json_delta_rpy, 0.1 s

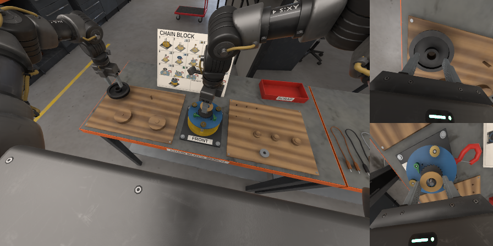R 483 -10 152, 0 0 -100, 98 -20 0, 55. L 599 507 74, 0 0 -100, -3 -100 0, 58. Base. Camera 117 14 587, 51 10 -86, 19 -98 0

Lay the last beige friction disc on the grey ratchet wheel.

{"right": {"position": {"x": 0.2, "y": -0.2, "z": -6.0}, "rotation": {"roll": -0.1, "pitch": 0.5, "yaw": 0.0}, "grip": 0.39}}
